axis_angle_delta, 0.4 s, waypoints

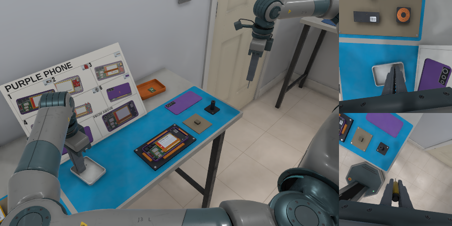R 460 -286 1000, 0 0 -100, 36 -93 0, 14. L 645 385 868, 0 0 -100, 99 17 0, 3. Base. Camera 83 537 1545, 53 -53 -66, -70 -71 0

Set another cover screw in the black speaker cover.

right position: 0.0 0.0 0.0; rotation: 0.97 0.23 0.05 0.1; gripper: 0.0
left position: -0.1 -0.2 1.3; gripper: 0.5
base: 0.0 0.0 0.0
